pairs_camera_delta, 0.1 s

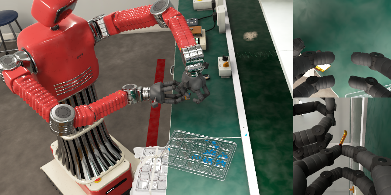R 162 -24 1579, 99 -4 -15, 13 79 61, 0, tips 18 -6 146, 18 5 146, -18 5 145, -18 -5 145. L 198 -1 1527, 13 65 75, 70 47 -54, 19, tips 18 18 131, 18 -17 130, -18 -17 130, -18 17 130. Camera 1050, -13 -78 -61

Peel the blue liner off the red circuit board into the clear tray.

R: position x=+0 y=+0 z=+0 thumb thumb_x=+0 thumb_y=+24 thumb_z=-15 index index_x=+0 index_y=-35 index_z=-26 middle middle_x=+0 middle_y=-33 middle_z=-23 ring ring_x=+0 ring_y=+33 ring_z=-23 | L: position x=+4 y=-6 z=+5 rotation rx=-4.0 ry=+13.6 rz=+15.0 grip=+1 thumb thumb_x=+0 thumb_y=+0 thumb_z=+0 index index_x=+0 index_y=+0 index_z=+0 middle middle_x=+0 middle_y=+0 middle_z=+0 ring ring_x=+0 ring_y=+0 ring_z=+0
